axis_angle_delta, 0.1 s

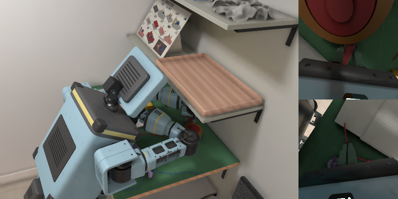R 230 86 870, -30 31 -90, 72 70 0, 2. L 675 25 853, 17 22 -96, -79 62 0, 22. Base. Camera -210 -863 1861, 44 69 -58, 86 -50 7

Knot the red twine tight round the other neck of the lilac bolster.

right position: 0.0 0.0 0.0; gripper: 0.0
left position: 0.0 0.0 0.3; rotation: -0.42 -0.57 0.70 0.2; gripper: 0.0
base: 0.0 0.0 0.0
